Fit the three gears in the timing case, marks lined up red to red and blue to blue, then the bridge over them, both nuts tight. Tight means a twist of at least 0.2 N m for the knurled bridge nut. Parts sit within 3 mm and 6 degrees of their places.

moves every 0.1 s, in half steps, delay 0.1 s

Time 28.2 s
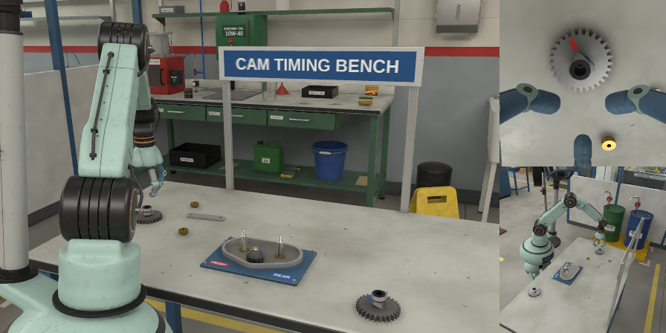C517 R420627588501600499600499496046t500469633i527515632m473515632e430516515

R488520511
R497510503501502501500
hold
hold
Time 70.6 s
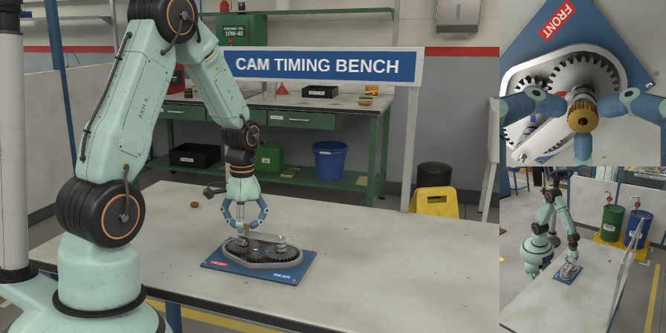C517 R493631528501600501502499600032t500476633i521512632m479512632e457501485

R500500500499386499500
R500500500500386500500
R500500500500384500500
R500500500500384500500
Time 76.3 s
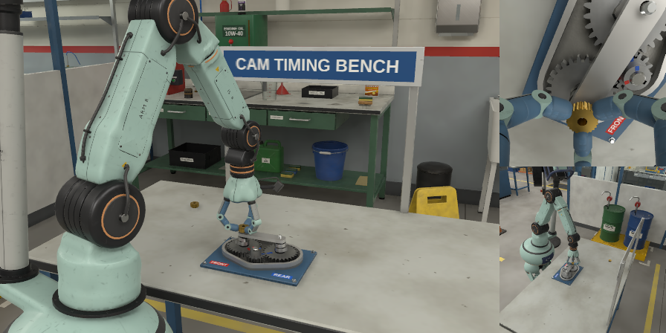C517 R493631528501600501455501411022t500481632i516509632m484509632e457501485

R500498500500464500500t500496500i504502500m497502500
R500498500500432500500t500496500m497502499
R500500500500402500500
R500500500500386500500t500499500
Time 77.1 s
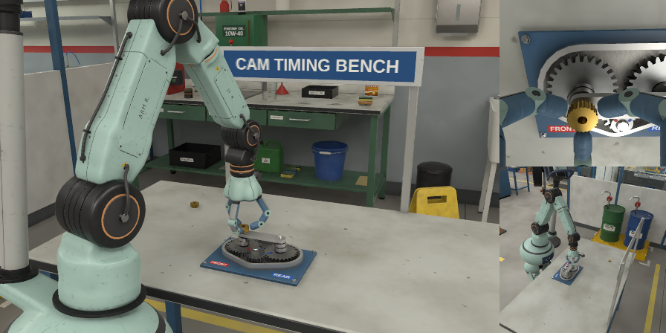C517 R493631528501600501573500432032t500476632i521512632m479512632e457501485

R500500500500386500500
R500500500500384500500
R500500500500386500500
R500500500500386500500
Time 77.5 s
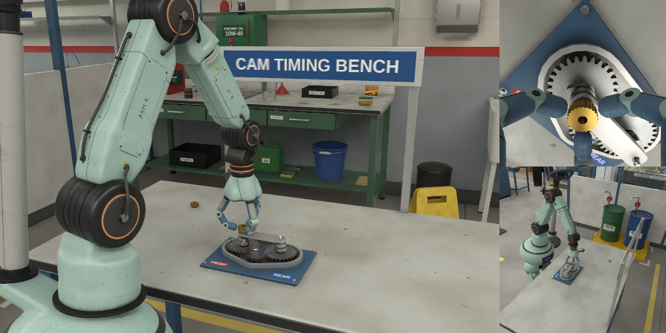C517 R493631528501600501599499512032t500476632i521512632m479512632e457501485

R500500500500388500500
R500500500500386500500
R500500500500384500500
R500500500500384500500
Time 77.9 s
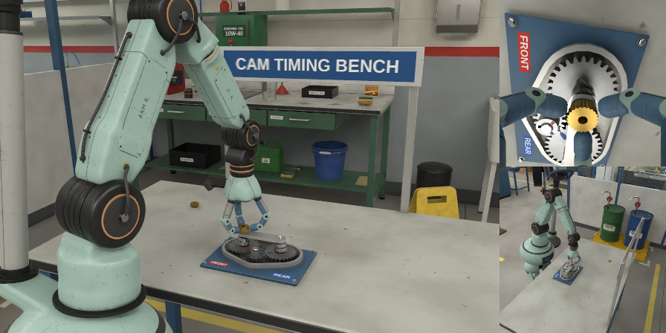C517 R493631528501600501555499583032t500476632i521512632m479512632e457501485

R500500500500384500500
R500500500500386500500
R500500500500388500500
R500500500499386499500
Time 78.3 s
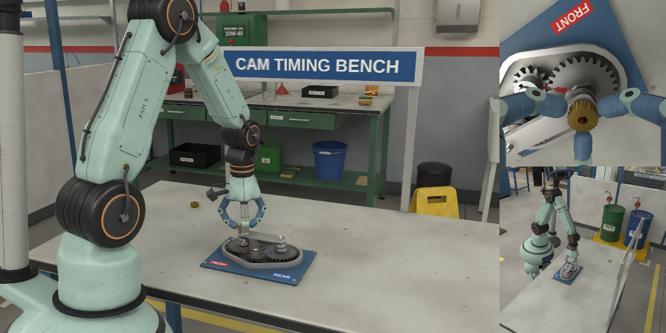C517 R493631528500600501470499595032t500476632i521512632m479512632e457501485

R500500500499386499500
R500500500500386500500
R500500500500386500500
R500500500500388500500
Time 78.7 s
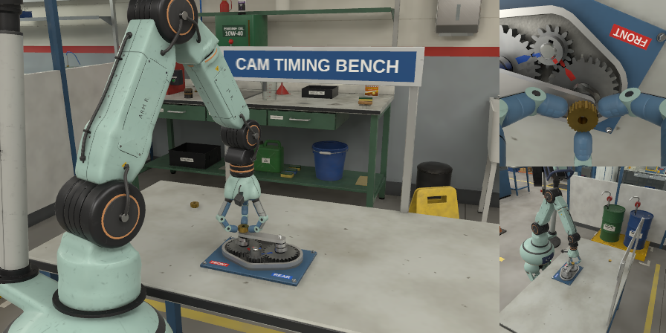C517 R493631528501600500412500548032t500476632i521512632m479512632e457501485

R500500500500384500500
R500500500500384500500
R500500500500394500500
R500500500500434500500
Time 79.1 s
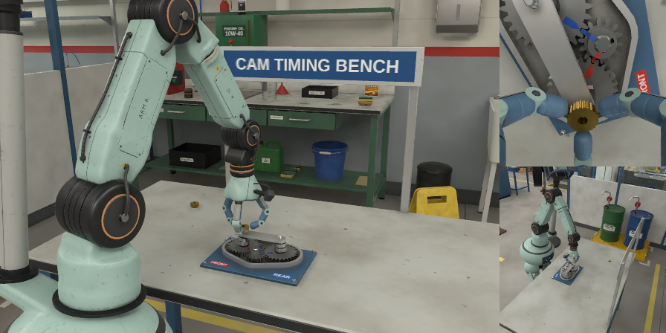C517 R493631528501600500411501455032t500476632i521512632m479512632e457501485

R500500500500476500500
hold
hold
hold
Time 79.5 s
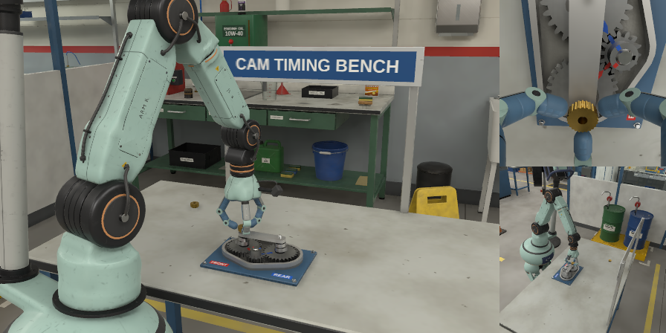C517 R493631528501600500421501439032t500476632i521512632m479512632e457501485

hold
R500502500
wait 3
Rt500505500i496498500m504498500
R500500500500502500500
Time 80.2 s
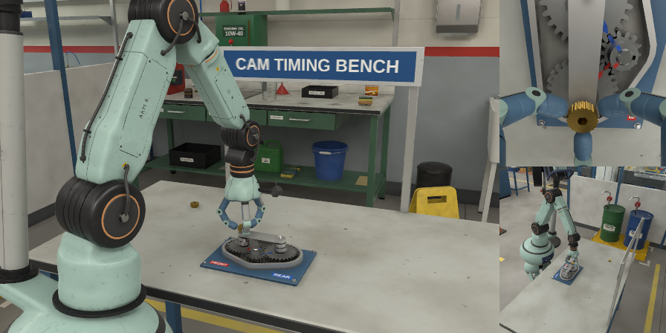C517 R493631528501600500421501439031t500477632i521512632m480512632e457501485

R500500500500504500500i496498500m504498500
R500500500500508500500t500498500i496498500m504497500
R500500500500516500500t500499500i499500500m500499500
R500500500500532500500t500506497i492495495m508495495
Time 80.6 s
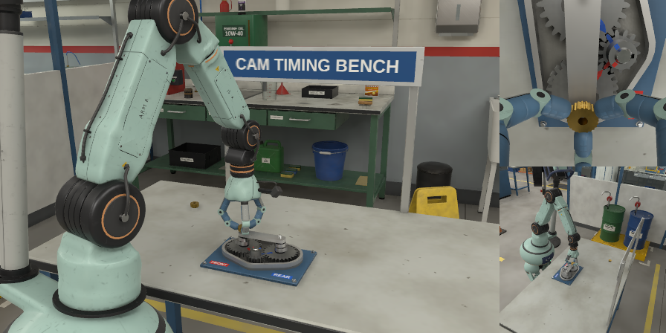C517 R493631528501600500417501445025t500478632i517510633m483510633e457501485

R501500501500566500500t500513492i484491487m516490487
R501500501500598500500t500516489i479488482m521487482
R500500500500612500500t500514491i480489484m519487484
R500498500500612500500i481489485
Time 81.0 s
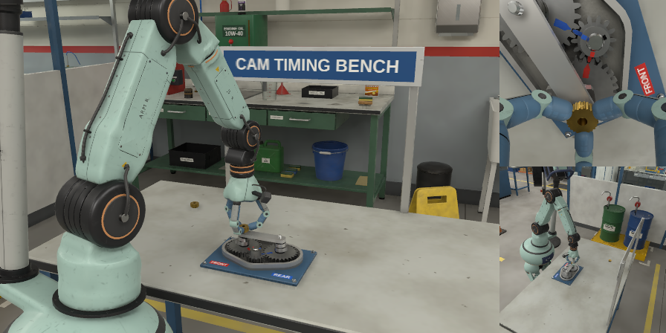C517 R493631528501600500400501496022t500481631i516509632m484510632e457501485

R500498500500614500500i481490485m518488485
R501500501500616500500t500513492i482490486
R500500500500614500500t500512492m517488486
R500500500500616500500i482491487
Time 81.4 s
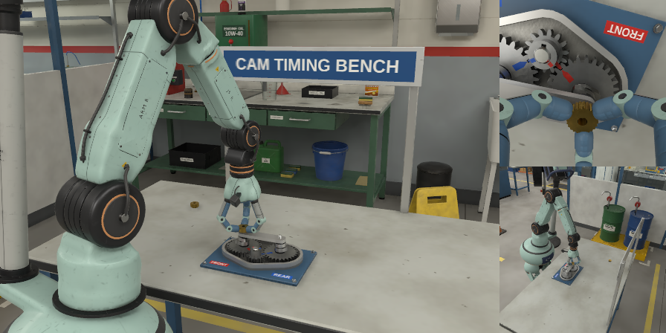C517 R493631528501600501433500574022t500481632i516509632m484510632e457501485

R501500499500612500500i483491487m516489487
R501500499500614500500
R501500499501614501500
R501500499501618501500
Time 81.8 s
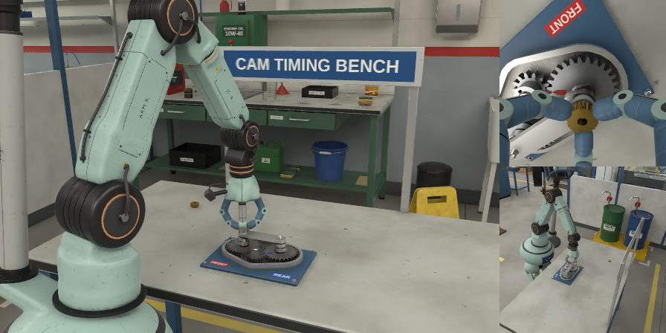C517 R493631528501600500513500599022t500481631i516509632m484510632e457501485

R500500500500614500500
R500500500500616500500
R501500499500616500500
R501500499500614500500t500511493i483492488
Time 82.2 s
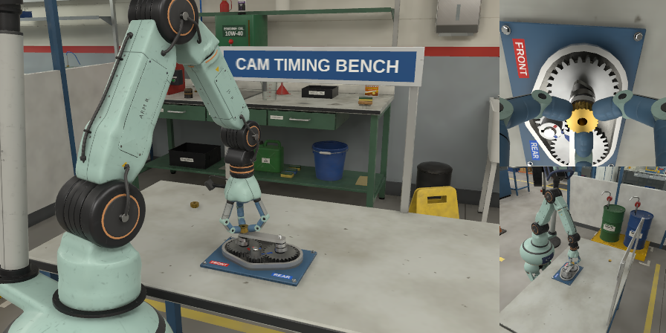C517 R493631528501600500585499553022t500481631i516509632m484510632e457501485

R500500500500616500500
R500500500500616500500
R500500500500614500500
R500500500501616499500
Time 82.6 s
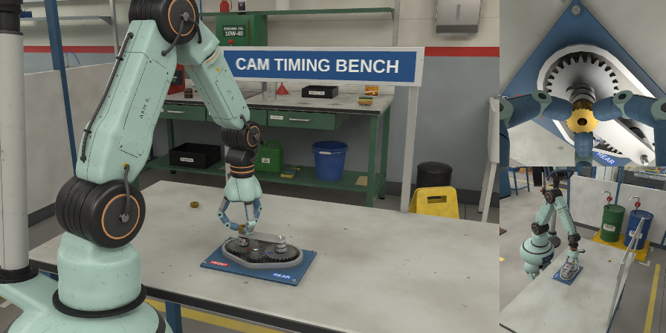C517 R493631528500600500591500458022t500481631i516509632m484510632e458501485

R500500500501612499500
R500500500500614500500
R500500500500616500500
R500500500500614500500
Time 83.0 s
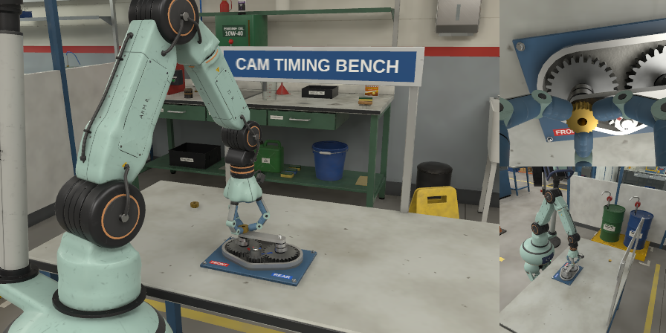C517 R493631528500600500538500407022t500481631i516509632m484510632e458501485

R500500500500616500500
R500500500500604500500
R500500500500564500500
hold
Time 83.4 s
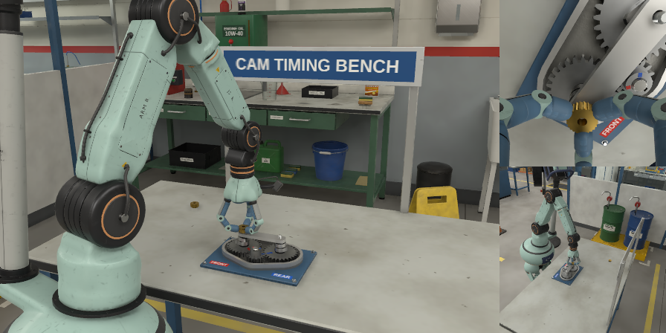C517 R493631528500600501457501410022t500481632i516509632m484510632e458501485

R500500500499504499500
hold
R500500500500500500500
hold
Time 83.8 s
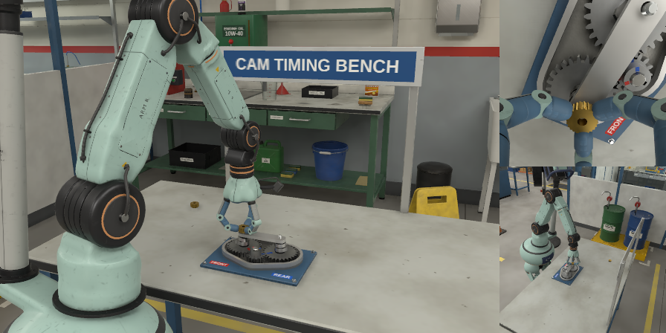C517 R493631528501600501456501410022t500481632i516509632m484510632e457501485

hold
R500500500500498500500t500509495i487494492m513492491
R500500500500492500500t500503498i495498497m505497497
R500500500500480500500t500499500i501500500m499500500
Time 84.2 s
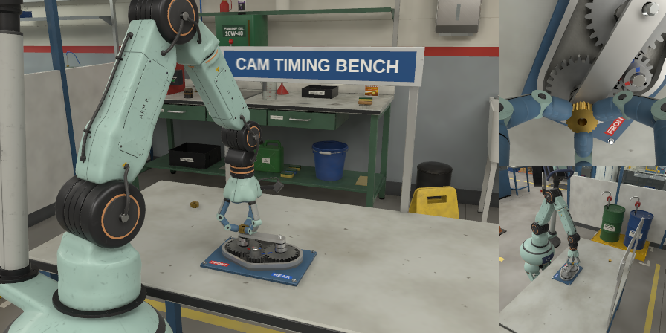C517 R493631528501600501458501409022t500481632i515510632m484510632e457501485

R500500500500464500500t500497500i503501500m498502500
R500500500500432500500t500496500i504501500m497502500
R500500500500402500500i503501500
R500500500500390500500
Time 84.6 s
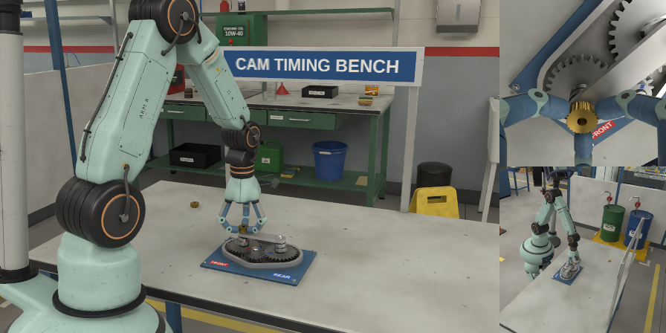C517 R493631528501600501506501400029t500477632i519511632m481512632e457501485

R500500500500386500500i502501500m499500500
R500500500500386500500m499500500
R500500500500386500500t500499501
R500500500500384500500i501501501
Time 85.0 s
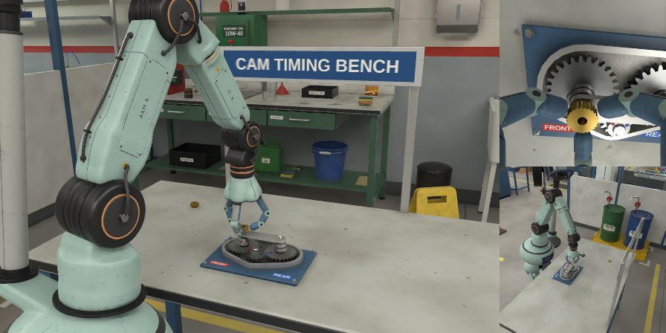C517 R493631528501600500573500432031t500476632i521512632m480512632e457501485

R500500500500384500500
R500500500500384500500m499500500
R500500500500386500500
R500500500500384500500
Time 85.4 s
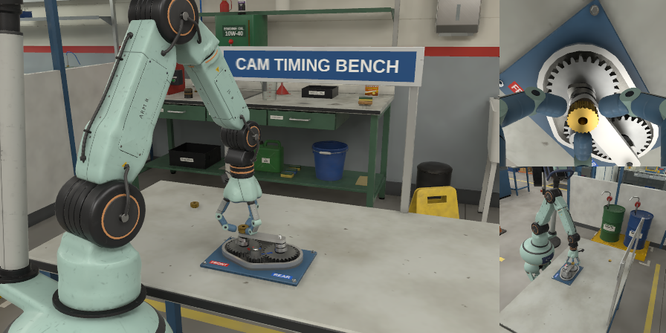C517 R493631528501600500599499512033t500475633i521512633m479512632e457501485

R500500500500384500500
R500500500500388500500
R500500500500388500500
R500500500500386500500
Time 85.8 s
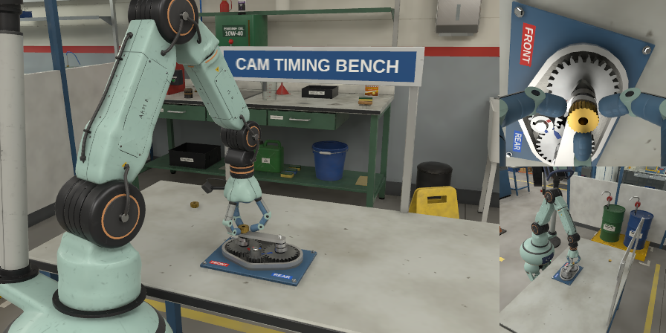C517 R493631528501600501545499589033t500475633i521513633m479512632e457501485

R500500500500384500500
R500500500500386500500
R500500500499384499500
R500500500499386499500
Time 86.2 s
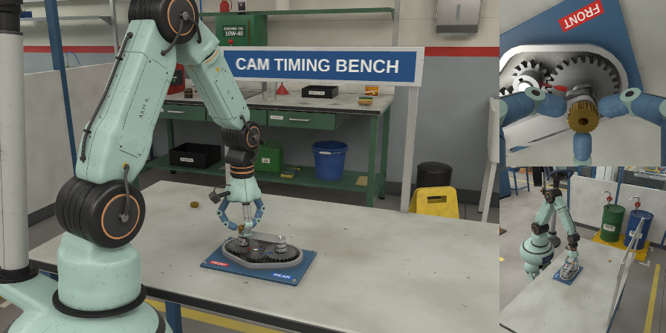C517 R493631528501600501460500592033t500475633i521513633m479512632e457501485

R499500501500384500500
R500500500500386500500
R500500500500388500500
R500500500500388500500
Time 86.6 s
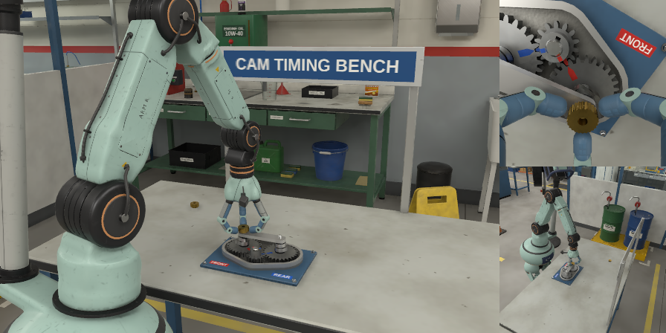C517 R493631528501600501408500539033t500475633i521513633m479512632e457501485

R500500500500384500500
R500500500500384500500
R500500500500392500500
R501500501500434500500
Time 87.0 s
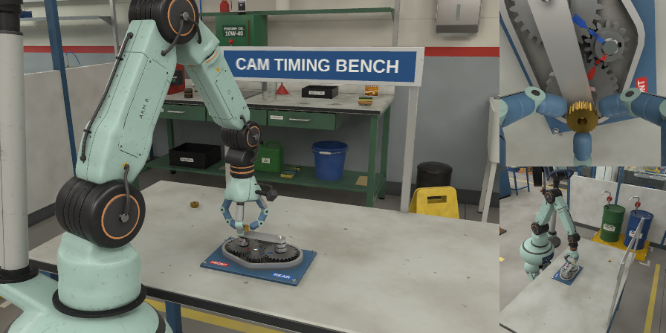C517 R493631528500600500411500455033t500475633i521513633m479512632e458501485

R501500501500476500500
R500500500
hold
Rt500505500i496497500m504498500
hold
